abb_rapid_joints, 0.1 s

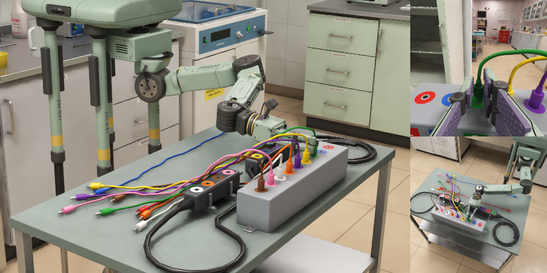R joints -15 104 98 89 160 75 -98, 957 -253 971, 99 7 -12, 7 -100 3, 14. Torso joints 532. Base. Camera 1705 -1760 1576, -55 77 -33, 81 59 1
MoveAbsJ [-15.4,104.3,98.0,89.2,160.4,75.1,-97.9], vmax, fine, tool0;
g_MoveTo 14.3;
Set_torso [532.2];
Set_base [0.0,0.0,0.0];

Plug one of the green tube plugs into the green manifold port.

MoveAbsJ [-15.1,102.9,98.8,88.6,158.8,74.5,-97.4], vmax, fine, tool0;
g_MoveTo 0.4;
Set_torso [530.9];
Set_base [-0.1,-0.2,0.0];
